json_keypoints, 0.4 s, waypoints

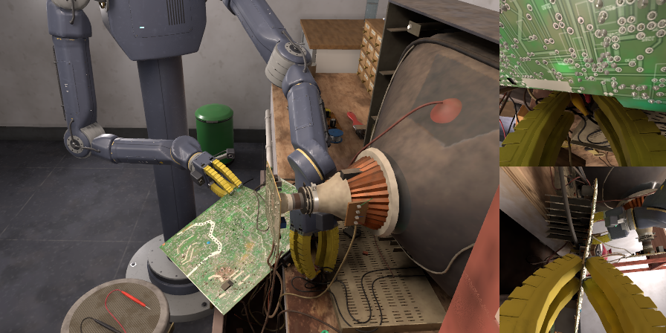R 539 32 57, 96 28 -8, 16 -25 95, 1. L 838 80 25, 34 -10 -93, -3 99 -12, 25. Camera 1323 -325 685, -75 38 -54, 45 89 0
{"right": {"points": [423.9, -1.7, 67.2, 537.1, 34.3, 47.0, 540.5, 28.9, 67.4]}, "left": {"points": [797.4, 91.8, 137.2, 837.7, 102.3, 22.5, 839.3, 58.1, 27.6]}}

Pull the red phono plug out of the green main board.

{"right": {"points": [424.4, -1.9, 67.8, 537.6, 34.1, 48.0, 540.8, 29.0, 67.2]}, "left": {"points": [794.4, 92.9, 150.0, 834.7, 103.0, 35.3, 836.2, 59.8, 40.3]}}
